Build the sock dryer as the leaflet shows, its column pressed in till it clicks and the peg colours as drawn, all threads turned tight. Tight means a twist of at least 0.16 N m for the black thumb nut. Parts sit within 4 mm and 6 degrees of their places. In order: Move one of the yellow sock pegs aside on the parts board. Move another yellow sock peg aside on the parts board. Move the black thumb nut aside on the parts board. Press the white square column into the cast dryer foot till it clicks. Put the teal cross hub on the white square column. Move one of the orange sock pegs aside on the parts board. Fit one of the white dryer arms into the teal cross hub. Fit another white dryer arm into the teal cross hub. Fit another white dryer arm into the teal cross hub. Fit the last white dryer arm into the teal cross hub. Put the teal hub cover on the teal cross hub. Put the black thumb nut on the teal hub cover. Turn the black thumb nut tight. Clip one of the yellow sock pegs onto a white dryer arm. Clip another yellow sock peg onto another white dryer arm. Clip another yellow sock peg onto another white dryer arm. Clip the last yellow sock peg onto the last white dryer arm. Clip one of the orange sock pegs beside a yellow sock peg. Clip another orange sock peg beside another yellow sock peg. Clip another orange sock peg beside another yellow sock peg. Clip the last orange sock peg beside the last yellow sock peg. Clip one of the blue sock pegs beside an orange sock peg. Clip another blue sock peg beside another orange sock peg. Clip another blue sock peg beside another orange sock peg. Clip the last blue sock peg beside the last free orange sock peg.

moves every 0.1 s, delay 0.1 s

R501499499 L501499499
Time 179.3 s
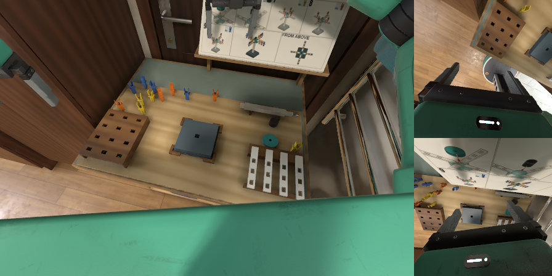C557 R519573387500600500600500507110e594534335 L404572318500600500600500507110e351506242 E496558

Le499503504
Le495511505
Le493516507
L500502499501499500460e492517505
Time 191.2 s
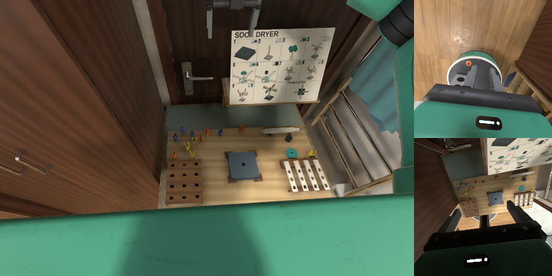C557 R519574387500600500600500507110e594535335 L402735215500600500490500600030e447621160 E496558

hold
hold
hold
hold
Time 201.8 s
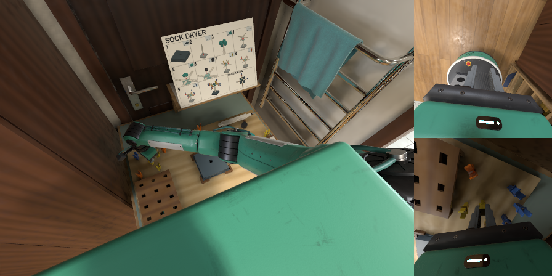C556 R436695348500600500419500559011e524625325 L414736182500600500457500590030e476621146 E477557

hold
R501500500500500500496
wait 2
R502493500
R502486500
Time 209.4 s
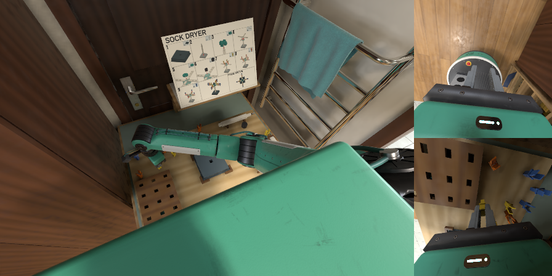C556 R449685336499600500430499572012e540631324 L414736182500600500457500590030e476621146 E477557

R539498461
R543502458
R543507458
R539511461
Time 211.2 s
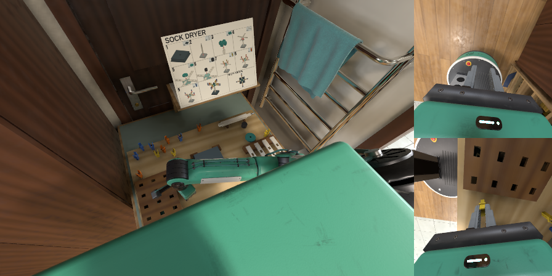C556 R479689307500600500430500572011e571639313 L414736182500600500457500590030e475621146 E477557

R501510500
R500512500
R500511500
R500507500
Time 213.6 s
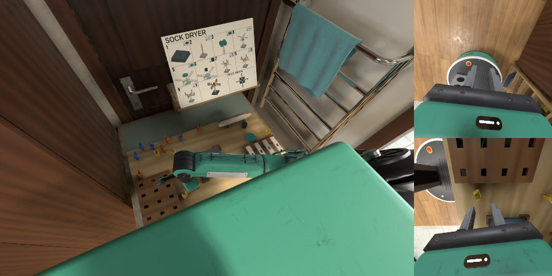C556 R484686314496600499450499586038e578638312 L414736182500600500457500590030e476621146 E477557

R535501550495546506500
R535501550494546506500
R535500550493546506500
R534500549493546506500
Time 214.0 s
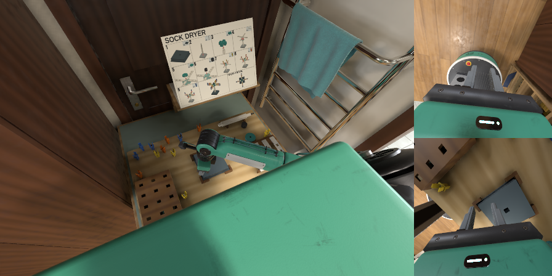C556 R498687335487599498514504599038e592637306 L414736182500600500457500590030e475621146 E477557

R534500549491545505500
R535500550490546505500
R535500549489545505500
R535501549487545505500
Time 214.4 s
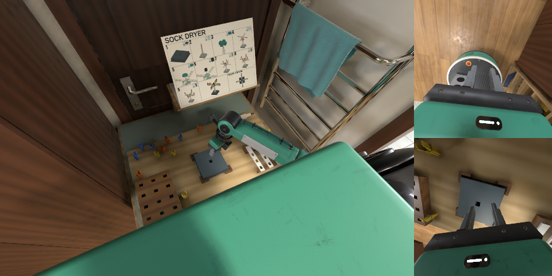C556 R513687357477597498572519567038e598636301 L414736182500600500457500590030e475621146 E477557

R534500549486544505500
R534500549486544505500
R533500549485543505500
R534500549483543505500
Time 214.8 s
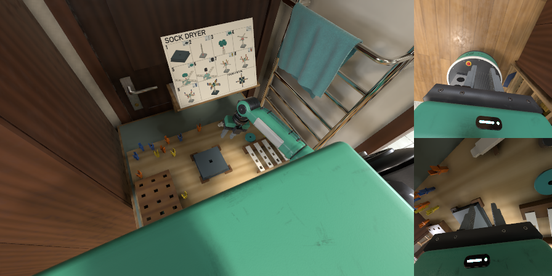C556 R528687378467594497594533502038e596637302 L414736182500600500457500590030e475621146 E477557

R534499549482543504500
R533499548481542504500
R531499545482538504500
R527499540484533503500
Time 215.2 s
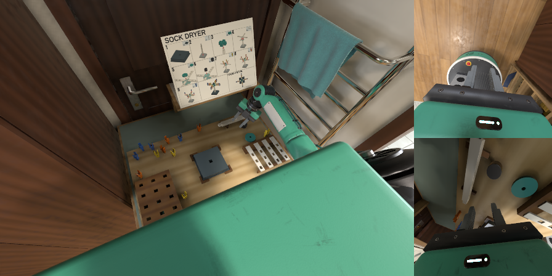C556 R543687399458590496572531437038e588635312 L414736182500600500457500590030e475621146 E477557

R519498529488524502500
R511498517492515501500
R505498507497507500500
R502498501500502499500
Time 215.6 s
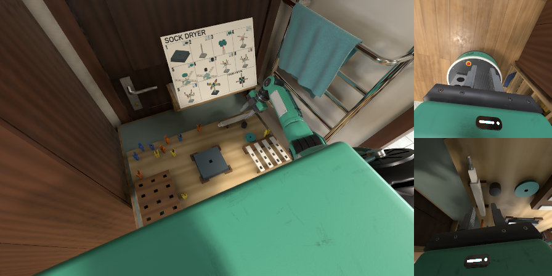C556 R552687412451587495541518411038e583629323 L414736182500600500457500590030e475621146 E477557

hold
hold
hold
hold
R498499500
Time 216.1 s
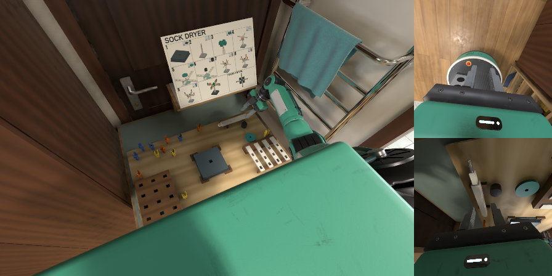C556 R553687413452588496539517410038e583629323 L414736182500600500457500590030e475621146 E477557

hold
R499498499
hold
hold
hold
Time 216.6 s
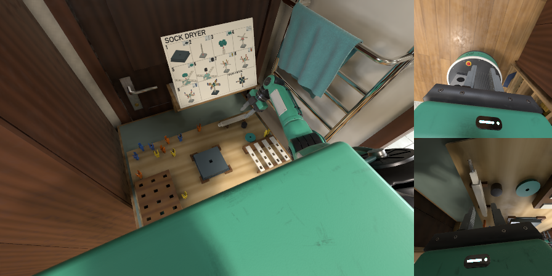C556 R552687413452588496540517410038e583629323 L414736182500600500457500590030e475621146 E477557

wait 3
R499499498502497498508
R499499497505492496500
R500499495508484493500
R501500494511477490500
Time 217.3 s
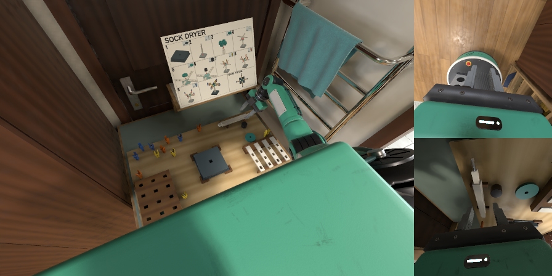C556 R552687413456590496548520414046e583629323 L414736182500600500457500590030e475621146 E477557

R501500493513471487500
R501500492513466485500
R501500491511465485500
R501500492509465485500
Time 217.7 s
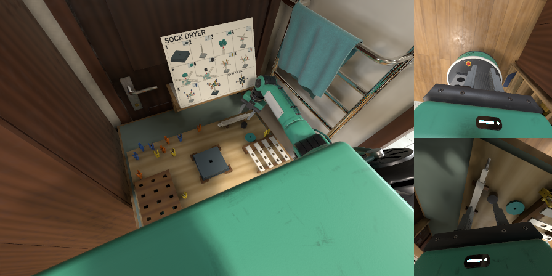C556 R553687410476597498584519449046e587628321 L414736182500600500457500590030e475621146 E477557

R501499492507467486500
R501498493504471488500
R501499495502479491500
R500499497501488494500
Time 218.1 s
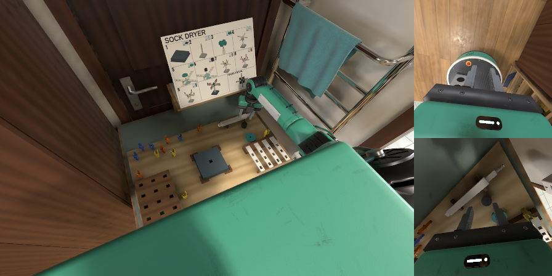C556 R553688407497600500600503493046e591626322 L414736182500600500457500590030e475621146 E477557

R500499498500494497500
hold
hold
hold
hold
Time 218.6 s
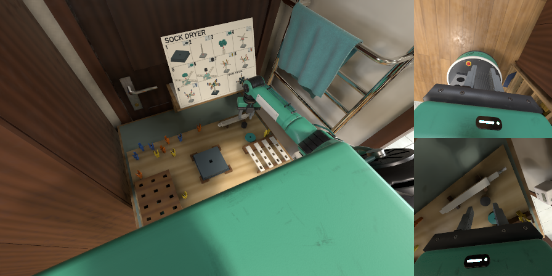C556 R553688407500600500600500501046e591625323 L414736182500600500457500590030e475621146 E477557

hold
R500499498
hold
hold
R500498499
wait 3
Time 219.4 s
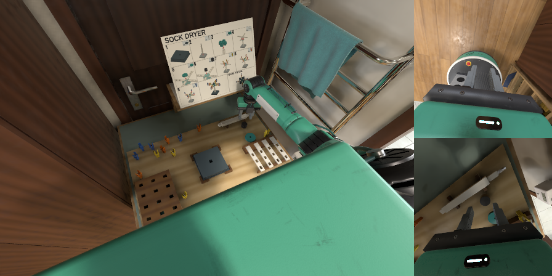C556 R554688407500600500600500501046e591626323 L414736182500600500457500590030e475621146 E477557

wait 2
R501503498
R502507497501500500500
R503514496
R503520497
R502529498
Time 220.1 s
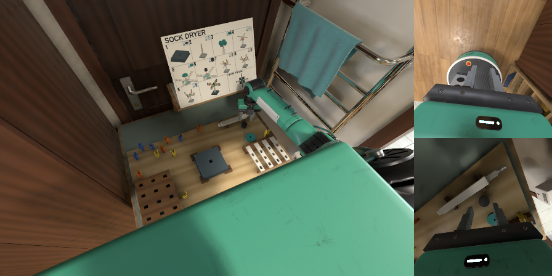C556 R554691406500600500600500501046e591626322 L414736182500600500457500590030e475621146 E477557

R500534499
R499523499
hold
hold
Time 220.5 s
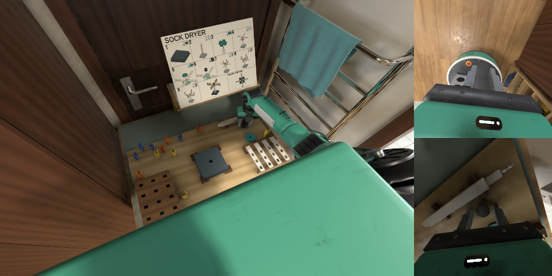C556 R555704406500600500600500501046e587629321 L414736182500600500457500590030e475621146 E477557

R500498498500500500474
R500499499
hold
hold
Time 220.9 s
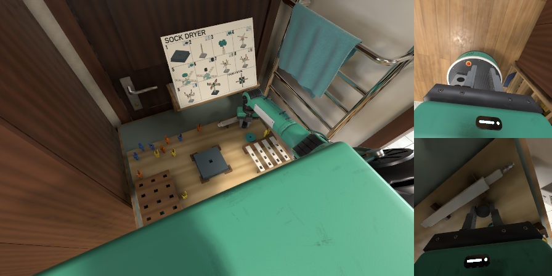C556 R555704406500600500600500501031e587629321 L414736182500600500457500590030e475621146 E477557

hold
hold
R500494499
R499487499
R497479497
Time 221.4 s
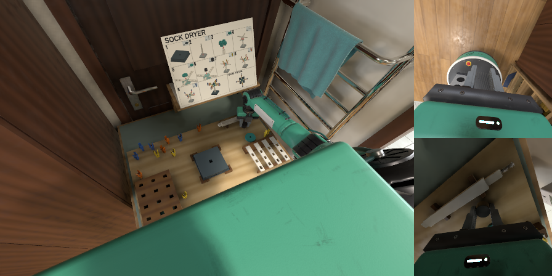C556 R555703406500600500600500501031e588628321 L414736182500600500457500590030e475621146 E477557

R493476493
R483483486
R472495478
R463504473
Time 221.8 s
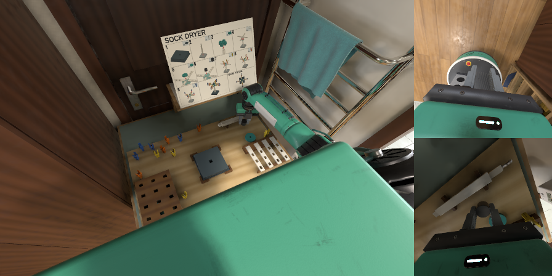C556 R553695404500600501600500501031e590629320 L414736182500600500457500590030e475621146 E477557

R460507471
R469506477
R481503486
R492501493500500501500
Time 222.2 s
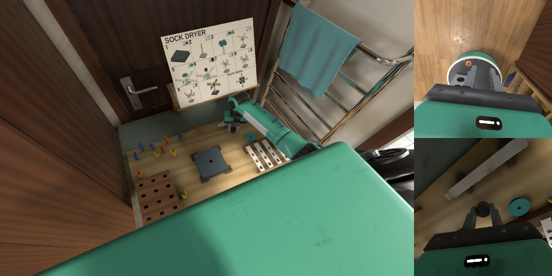C556 R537698393500600500600500501031e586634315 L414736182500600500457500590030e475621146 E477557

hold
hold
hold
hold
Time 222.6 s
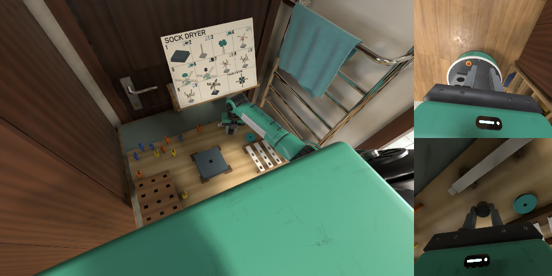C556 R534698391500600500600500501031e585634314 L414736182500600500457500590030e475621146 E477557

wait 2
R500502499
R500505499
R500509498
R500511498
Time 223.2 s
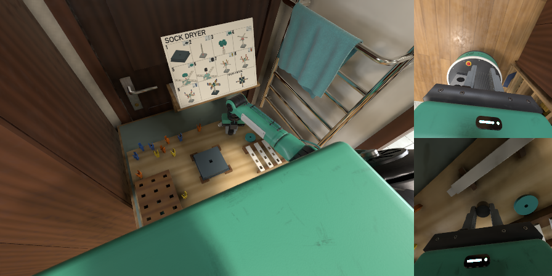C556 R534700391500600500600500501031e585635314 L414736182500600500457500590030e475621146 E477557

R500510498
R500506499
R501503499
hold
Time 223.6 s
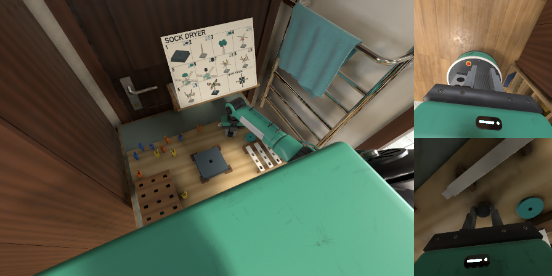C556 R534704391500600500600500501031e584635314 L414736182500600500457500590030e475621146 E477557

hold
R501500499500500499513
hold
hold
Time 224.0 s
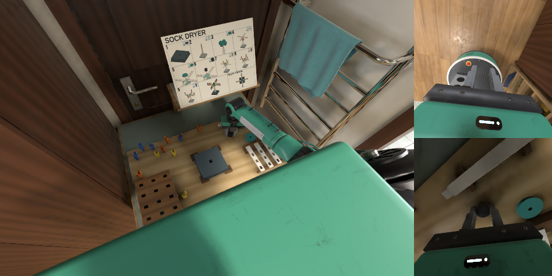C556 R535704391500600500600500501042e584635314 L414736182500600500457500590030e475621146 E477557

hold
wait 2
R500494499
R500488500
R501480501500502501500
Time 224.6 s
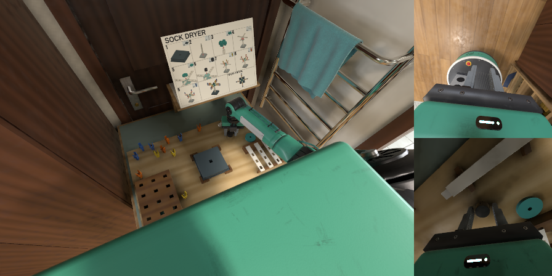C556 R535703391500600500600500501044e584635314 L414736182500600500457500590030e475621146 E477557

R503476502499506502510
R508479507498513504500
R513485513496522505500
R519488518494531507500
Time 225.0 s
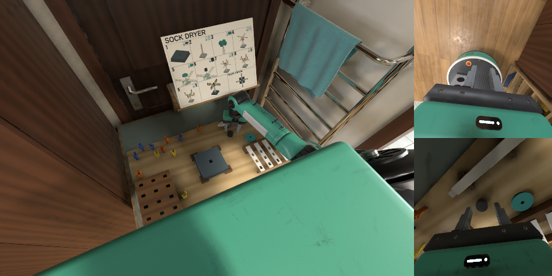C556 R536695393497600499600503491054e586634314 L414736182500600500457500590030e475621146 E477557

R522490522492537508500
R524491524489540508500e494492514
R524490524488539508500e493489518
R523489522488536506500
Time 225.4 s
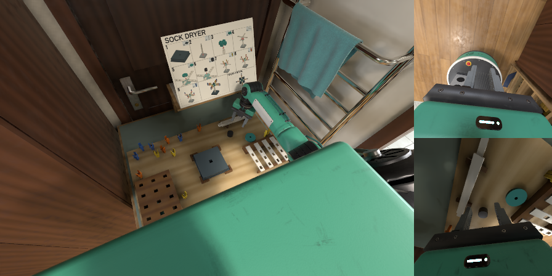C556 R545691402484598492581509442054e583632318 L414736182500600500457500590030e475621146 E477557

R519491518488531505500
R514493514491523503500
R509495508495514502500
R504497503498506501500
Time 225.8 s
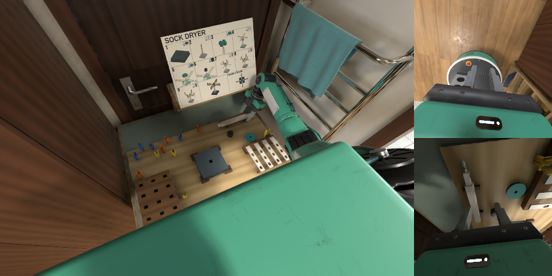C556 R554688410470595486546501411054e580627326 L414736182500600500457500590030e475621146 E477557

hold
hold
hold
hold
hold
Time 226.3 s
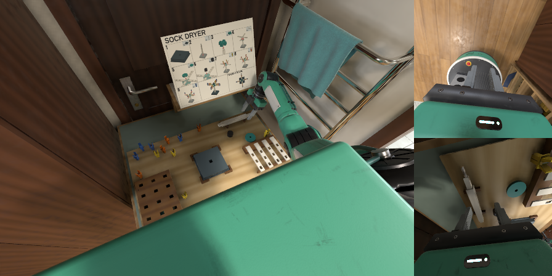C556 R555687411469594486541500409054e580627327 L414736182500600500457500590030e475621146 E477557

hold
R499502500
R498506502
R497512505500501500500
R496517507
